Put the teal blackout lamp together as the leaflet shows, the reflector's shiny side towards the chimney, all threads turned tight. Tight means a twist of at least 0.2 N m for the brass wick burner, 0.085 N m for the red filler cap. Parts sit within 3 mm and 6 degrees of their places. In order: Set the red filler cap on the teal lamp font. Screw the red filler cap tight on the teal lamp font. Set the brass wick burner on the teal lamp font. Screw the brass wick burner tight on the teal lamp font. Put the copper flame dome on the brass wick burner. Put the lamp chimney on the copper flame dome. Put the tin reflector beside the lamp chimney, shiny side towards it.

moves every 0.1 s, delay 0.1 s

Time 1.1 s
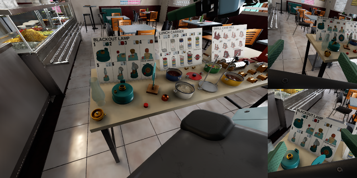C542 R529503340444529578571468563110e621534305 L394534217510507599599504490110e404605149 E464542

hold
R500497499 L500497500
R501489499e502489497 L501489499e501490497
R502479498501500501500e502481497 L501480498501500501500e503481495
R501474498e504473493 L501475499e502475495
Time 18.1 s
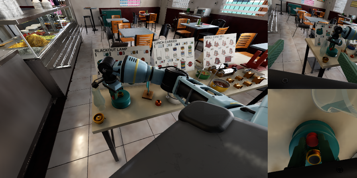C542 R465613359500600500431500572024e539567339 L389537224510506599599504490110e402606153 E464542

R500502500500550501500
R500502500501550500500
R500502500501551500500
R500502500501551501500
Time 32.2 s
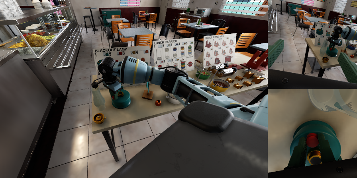C542 R465613359500600500429500570024e539567339 L389537224510506599599504490110e402606153 E464542

R500502500500521501500
R499504500500538501500
R500505500500546500500
R500505499501549500500
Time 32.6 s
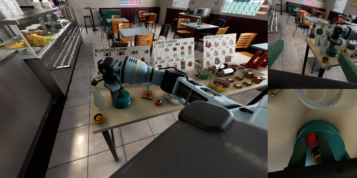C542 R465613359500600500452500588024e539568339 L389537224510506599599504490110e402606153 E464542

R500505499501548500500
R500505499500548501500
R500505499500545501500
R500505499500540500500
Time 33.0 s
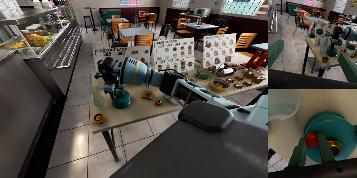C542 R465614359500600500522500598024e538570338 L389537224510506599599504490110e402607153 E464542

R500505499500533500500
R500505498500524500500
R500505499500513500500
R500505499500505500500
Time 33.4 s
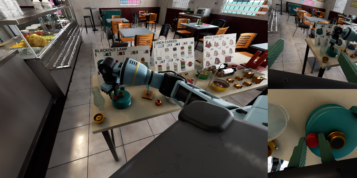C542 R465614359499600500563500578024e538572337 L389537224510506599599504490110e402606153 E464542

hold
hold
R500502500
R500500500499501499510
hold
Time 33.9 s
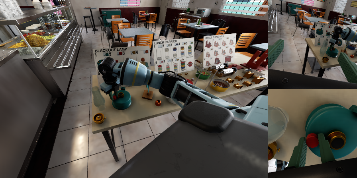C542 R465614359499600501568500573024e538572337 L389537224510506599599504490110e402606153 E464542

R500500500500500500500
hold
hold
hold
R500490500
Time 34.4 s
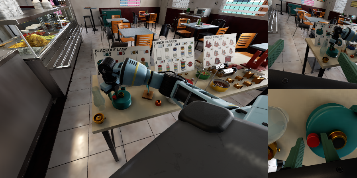C542 R465614359500600500568500573034e538572337 L389537224510506599599504490110e402606153 E464542

R499481499
R495476492502499501500e500486505
R490478482503498503524e501483505
R481480470505495506500e497489502
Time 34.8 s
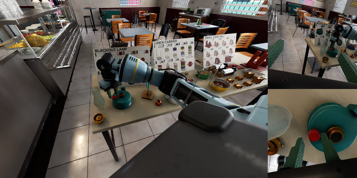C542 R464607357499600501568500574034e537568338 L389537224510506599599504490110e402606153 E464542

R473483460506492507540e489495499
R469497455502489503530
R468505456499487499500
R474513462496489495500
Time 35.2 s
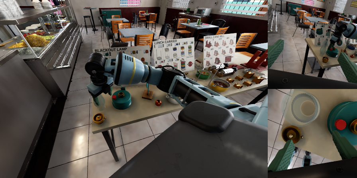C542 R454601342492599507559499581084e532566338 L389537224510506599599504490110e402606153 E464542

R482518470495492493500e473496491
R491518482496495495500e484496495
R496514492498498498500
R500510497499499499500
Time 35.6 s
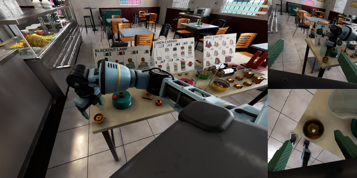C542 R445607329499600501548500588085e521565334 L389537224510506599599504490110e402606153 E464542

hold
hold
hold
R502510501
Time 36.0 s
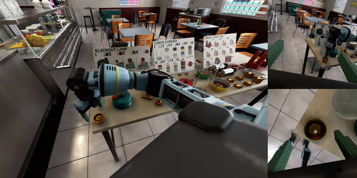C542 R445610328500600500547500588085e521566334 L389537224510506599599504490110e402606153 E464542

R503519502
R504525503
R503524502
R502521501
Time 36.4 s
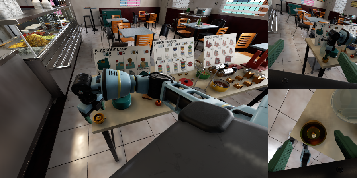C542 R446618329500600500547500588085e522570334 L389537224510506599599504490110e402606153 E464542

R500516500
R500512500
R500508500500500500460
R500504500500500500460
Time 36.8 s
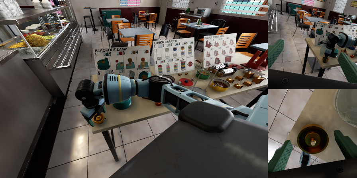C542 R446625329500600500548500588085e523573333 L389537224510506599599504490110e402606153 E464542

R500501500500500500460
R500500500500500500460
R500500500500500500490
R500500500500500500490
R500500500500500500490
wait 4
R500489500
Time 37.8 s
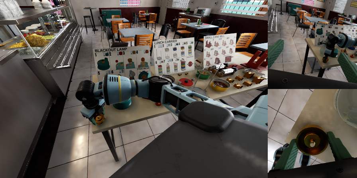C542 R446625329500600500548500588058e523573333 L389537224510506599599504490110e402606153 E464542

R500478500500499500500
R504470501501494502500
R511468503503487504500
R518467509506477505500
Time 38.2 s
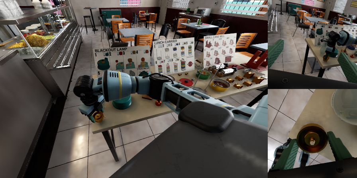C542 R447617329499600501544500590059e524570334 L389537224510506599599504490110e402606153 E464542

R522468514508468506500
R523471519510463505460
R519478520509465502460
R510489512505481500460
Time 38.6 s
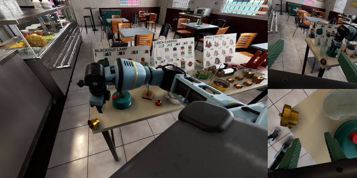C542 R456603335487599510501490599048e538562340 L389537224510506599599504490110e402606153 E464542

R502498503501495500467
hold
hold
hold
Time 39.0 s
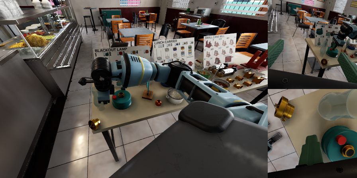C542 R459600338485598512484485598000e542560341 L389537224510506599599504490110e402606153 E464542

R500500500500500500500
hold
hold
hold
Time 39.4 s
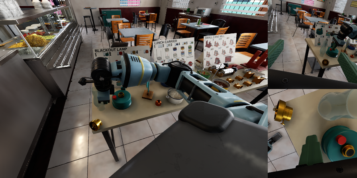C542 R459600338485598512484485598000e542560341 L389537224510506599599504490110e402606153 E464542

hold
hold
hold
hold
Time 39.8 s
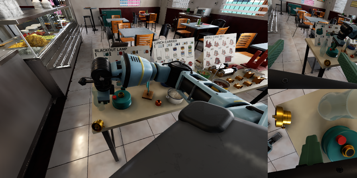C542 R459600338485598512484485598000e542560341 L389537224510506599599504490110e402606153 E464542

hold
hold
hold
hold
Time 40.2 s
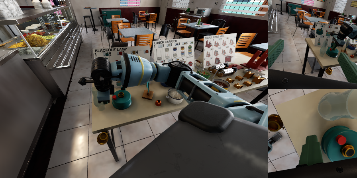C542 R459600338485598512484485598000e542560341 L389537224510506599599504490110e402606153 E464542

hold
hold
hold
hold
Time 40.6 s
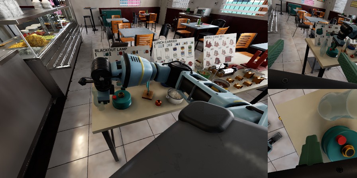C542 R459600337485598512484485598000e542560341 L389537224510506599599504490110e402606153 E464542

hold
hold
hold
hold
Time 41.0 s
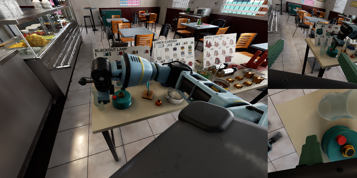C542 R458600337485598512484485598000e542560341 L389537224510506599599504490110e402606153 E464542

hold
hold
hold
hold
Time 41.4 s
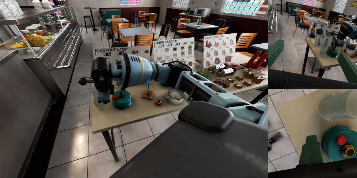C542 R459600337485598512484485598000e542560341 L389537224510506599599504490110e402606153 E464542

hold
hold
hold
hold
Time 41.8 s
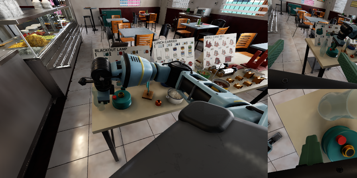C542 R459600338485598512484485598000e542560341 L389537224510506599599504490110e402606153 E464542

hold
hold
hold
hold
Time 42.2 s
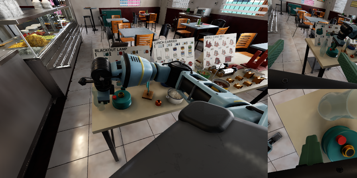C542 R459600338485598512484485598000e542560341 L389537224510506599599504490110e402606153 E464542

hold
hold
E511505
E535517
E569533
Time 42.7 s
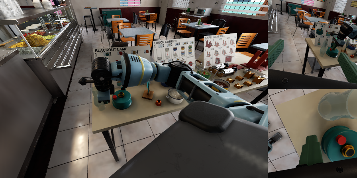C543 R459600338485598512485485598000e543560340 L389537225511506599599504489110e401606154 E465542

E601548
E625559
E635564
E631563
